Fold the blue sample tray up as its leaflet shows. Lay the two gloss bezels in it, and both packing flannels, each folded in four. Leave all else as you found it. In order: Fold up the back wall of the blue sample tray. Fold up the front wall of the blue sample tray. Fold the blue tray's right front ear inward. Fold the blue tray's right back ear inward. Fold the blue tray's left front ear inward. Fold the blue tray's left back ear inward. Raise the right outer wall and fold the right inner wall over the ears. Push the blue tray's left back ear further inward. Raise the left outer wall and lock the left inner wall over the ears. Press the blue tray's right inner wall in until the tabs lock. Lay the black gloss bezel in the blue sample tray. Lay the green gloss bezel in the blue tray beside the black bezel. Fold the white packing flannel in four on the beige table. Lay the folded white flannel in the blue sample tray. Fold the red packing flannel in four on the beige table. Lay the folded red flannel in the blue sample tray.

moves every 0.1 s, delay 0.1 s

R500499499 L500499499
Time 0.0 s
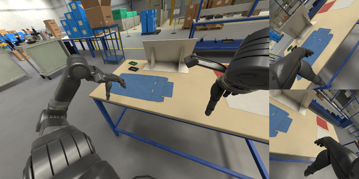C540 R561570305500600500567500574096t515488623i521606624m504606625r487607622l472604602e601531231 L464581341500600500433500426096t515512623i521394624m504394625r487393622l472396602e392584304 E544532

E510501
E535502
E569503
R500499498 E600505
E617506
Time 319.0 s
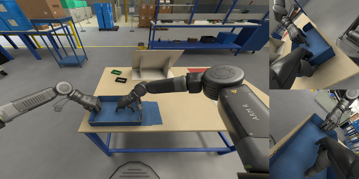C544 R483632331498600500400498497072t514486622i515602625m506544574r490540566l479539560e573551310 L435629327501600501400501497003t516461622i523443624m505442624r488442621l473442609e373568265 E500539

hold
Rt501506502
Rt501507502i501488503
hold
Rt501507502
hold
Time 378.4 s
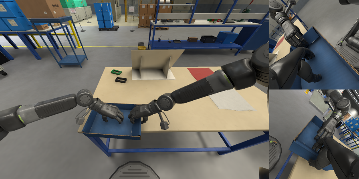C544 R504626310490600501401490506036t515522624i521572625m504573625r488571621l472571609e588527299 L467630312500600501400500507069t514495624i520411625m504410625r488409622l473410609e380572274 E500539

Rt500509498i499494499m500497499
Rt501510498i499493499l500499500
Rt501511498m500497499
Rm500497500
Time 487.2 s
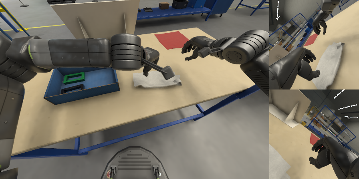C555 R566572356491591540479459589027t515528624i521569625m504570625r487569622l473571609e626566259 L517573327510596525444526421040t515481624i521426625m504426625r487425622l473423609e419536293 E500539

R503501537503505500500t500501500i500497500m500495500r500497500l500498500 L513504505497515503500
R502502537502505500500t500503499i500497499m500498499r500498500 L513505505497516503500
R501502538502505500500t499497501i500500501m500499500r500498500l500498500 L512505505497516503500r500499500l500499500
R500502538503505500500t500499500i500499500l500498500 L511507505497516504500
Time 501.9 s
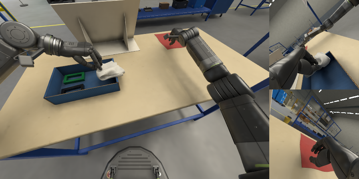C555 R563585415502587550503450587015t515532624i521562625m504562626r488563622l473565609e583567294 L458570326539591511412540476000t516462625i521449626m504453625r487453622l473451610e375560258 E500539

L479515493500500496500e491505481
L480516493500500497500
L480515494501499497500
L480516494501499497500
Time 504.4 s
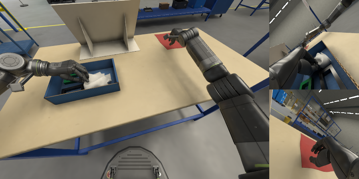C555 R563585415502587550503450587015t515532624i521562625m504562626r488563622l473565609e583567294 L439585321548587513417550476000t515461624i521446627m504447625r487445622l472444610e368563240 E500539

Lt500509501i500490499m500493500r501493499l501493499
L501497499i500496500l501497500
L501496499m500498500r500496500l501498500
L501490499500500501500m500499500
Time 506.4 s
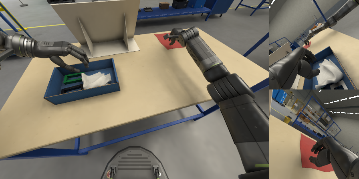C555 R563585415502587550503450587015t515532624i521562625m504562626r488563622l473565609e583567294 L443566322536592513416538462030t515476625i521431625m504431625r488430621l473429609e369557246 E500539

L513498506496483503500m500501500r500501500l500501500
L514498506496482503500t500499500i500501500
L514498506496483503500r500501500l500501500
L514499506496483503500t500495499i500503500m500501500
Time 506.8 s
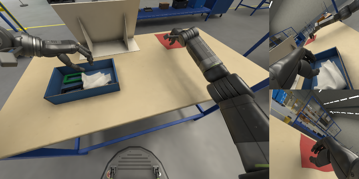C555 R564585415502587550503450587015t515532624i521562625m504562626r488563622l473565609e583567294 L448566325529595515425532442028t515475625i521432625m504432625r488431621l473429609e370555247 E500539

L513499506496483503500t500499500i500501500m500500501r500501500l500501500
L513499506496482503500t500496499i500502499m500501499
L513499506496482503500t500501500i500501500m500501500r500501500l500501500
L513499506496482502500m500502500l500501500e510493519
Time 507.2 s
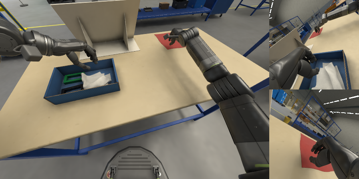C555 R563585415502587550503450587015t515532624i521562625m504562626r488563622l473565609e583567294 L452566328521596516439526425023t515471624i521434625m504433625r488432621l472430609e372553252 E500539

L513500506496483502500t500501500r500501500l500501500e513490521
L513500506496483503500t500497500i500501500l500501500
L513501506496483503500t500499500m500501500r500501500l500501500
L512502507496482503500t500498500i500502500m500501500l500501500
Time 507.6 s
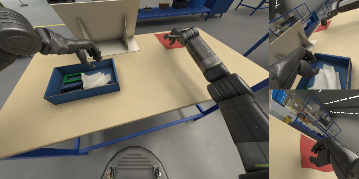C555 R563584415502587550503450587015t515532624i521562625m504562626r488563622l473565609e583567294 L457567331515598514458519412021t515471624i521435625m504434625r488433621l472431609e376550260 E500539

L512503507496482503500t500494499i500505499m500503499r500501500l500501500
L511504506496482503500t500500501i501500500m500501500
L511506505496483503500i500498500
L509508504496483503500t500503501
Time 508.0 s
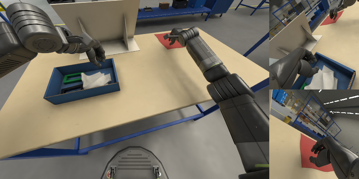C555 R563585415502587550503450587015t515532624i521562625m504562626r488563622l473565609e583567294 L460568334508599511479513403017t515469624i521437625m504436625r488434621l472432609e382547269 E500539

L508509504496483503500
L506511503496483503500
L504512502496483503500
L502510501497486502500
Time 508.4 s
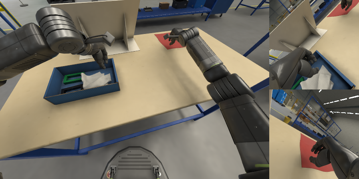C555 R563585414502587550503450587015t515532624i521562625m504562626r488563622l473565609e583567294 L463573335502600507501507400020t515471625i521435625m504436625r488434621l472432609e390546277 E500539

L501508500497489502500
L501511499498493501500
L501516499498495500500e505505504
L501520499499496500500e502507502
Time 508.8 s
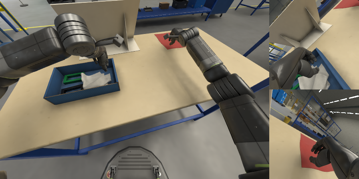C555 R563585414501587550503450587015t515532624i521562625m504562626r488563622l473565609e583567294 L463577335500600503515503401020t515471625i521435625m504436625r488434621l472432609e395546281 E500539

L500520500499497500500e502507502
L501517499
L500514499500499500500
L500512499
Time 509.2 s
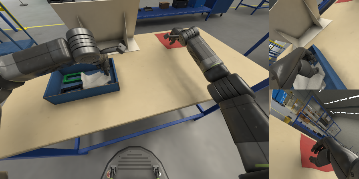C555 R563584414501587550503450587015t515532624i521562625m504562626r488563622l473565609e583567293 L464584335500600502518502402020t515471625i521435625m504436625r488434621l472432609e395549281 E500539

L500511499
L500507499
hold
hold
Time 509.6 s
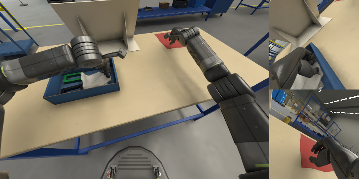C555 R563584414501587550503450587015t515532624i521562625m504562626r488563622l473565609e583567294 L464588335500600502519502402020t515471625i521435625m504436625r488434621l472432609e395551281 E500539

hold
hold
hold
L499499499
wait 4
L500499500
L500501500
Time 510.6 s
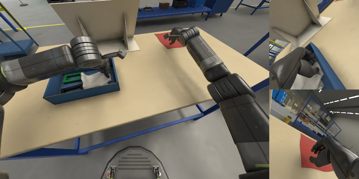C555 R563584414501587550503450587015t515532624i521562625m504562626r488563622l473565609e583567294 L463588335500600502519502402020t515471625i521435625m504436625r488434621l472432609e395551281 E500539

L500502499
L500503499
L500502499
L500502499
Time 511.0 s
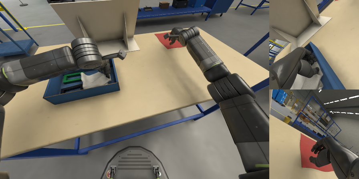C555 R563584414501587550503450587015t515532624i521562625m504562626r488563622l473565609e583567294 L463590335500600502519502402020t515471625i521435625m504436625r488434621l472432609e395552281 E500539

L500502499
L500503499
L499504499
Lt500501500
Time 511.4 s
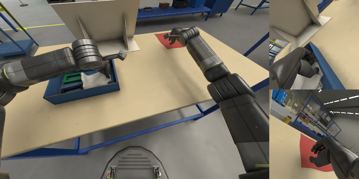C555 R563584414501587550503450587015t515532624i521562625m504562626r488563622l473565609e583567294 L463590336500600503519503402020t515470625i521435625m504436625r488434621l472432609e395552281 E500539

L499503500
hold
Lt500495500i500504500m500505500r500504500l500505500
L500502499
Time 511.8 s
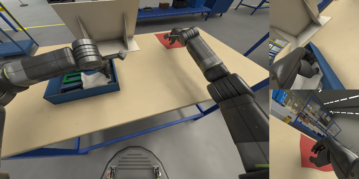C555 R563584414501587550503450587015t515532624i521562625m504562626r488563622l473565609e583567294 L463590336500600502519502402020t515471624i521435625m504436625r488435621l472433609e394552281 E500539

Li500504500m500505500r500504500l500506500
Lt500494500i500504500m500505500r500504500l500506500
L499502499t500494500i500504500m500505500r500504500l500506500
Lt501493499i500505500m500505500r500504500l500506500
